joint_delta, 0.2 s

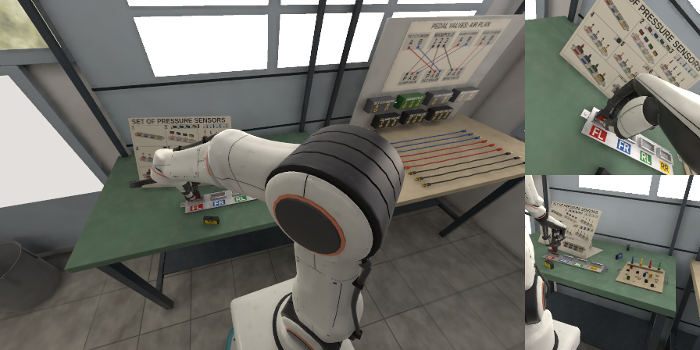R joints -34 4 117 -53 40 59, 561 255 927, 3 0 -100, 100 -8 3, 13, tips 22 49 177, 34 83 178, 9 84 178, -15 61 79, -31 59 72. Torso joints 422. Base. Camera 19 133 1492, 68 -21 -70, -30 -95 0

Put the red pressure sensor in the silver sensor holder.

R504507508489490513488t502516495i498491497m499492497r500500500l501500500 B500500500
